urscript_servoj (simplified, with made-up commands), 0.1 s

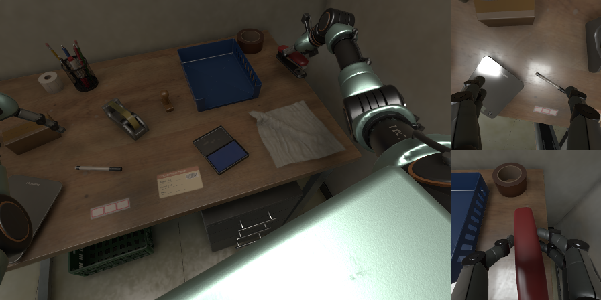R joints 42 40 47 43 -59 66, 686 -613 106, 62 -7 -78, -10 -99 0, 30, tips 0 -24 145, 12 25 146, -12 22 146. L joints 56 0 58 0 -114 90, 657 236 160, 0 0 -100, 0 -100 0, 126, tips 0 75 145, 12 -74 147, -12 -74 147. Torso joints 779. Camera 118 -36 647, 48 -26 -84, -47 -88 0
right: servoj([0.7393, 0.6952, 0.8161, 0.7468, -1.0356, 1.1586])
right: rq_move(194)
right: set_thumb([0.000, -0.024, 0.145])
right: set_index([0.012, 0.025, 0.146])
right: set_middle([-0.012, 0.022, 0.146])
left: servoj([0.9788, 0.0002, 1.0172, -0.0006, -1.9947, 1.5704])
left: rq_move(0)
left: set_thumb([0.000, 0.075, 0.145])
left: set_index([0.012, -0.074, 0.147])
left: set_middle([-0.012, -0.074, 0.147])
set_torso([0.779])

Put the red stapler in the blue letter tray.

right: servoj([0.7442, 0.6851, 0.9673, 0.6847, -1.1507, 1.2756])
right: rq_move(224)
right: set_thumb([0.000, -0.003, 0.137])
right: set_index([0.012, 0.006, 0.140])
right: set_middle([-0.012, 0.007, 0.141])
left: servoj([0.9795, 0.0013, 1.0143, 0.0007, -1.9925, 1.5700])
